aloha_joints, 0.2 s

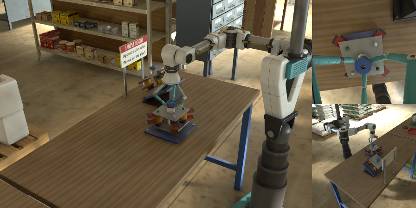R joints 94 -6 -91 92 91 -89 -148, 465 234 126, 0 -1 -100, -40 -92 1, 42, tips 0 -30 169, 23 13 168, -21 13 168. Torso joints 332. Base. Camera -650 1309 988, 66 -58 -48, -66 -75 -1
[1.637, -0.108, -1.592, 1.605, 1.584, -1.557, -2.590, 0.24, 0.000, -0.030, 0.169, 0.023, 0.013, 0.168, -0.021, 0.013, 0.168, 0.332, 0.000, 0.000, 0.000]

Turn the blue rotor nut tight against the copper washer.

[1.633, -0.107, -1.590, 1.599, 1.587, -1.555, -1.912, 0.13, 0.000, -0.013, 0.160, 0.004, 0.002, 0.157, -0.003, 0.002, 0.156, 0.333, 0.000, 0.000, 0.000]
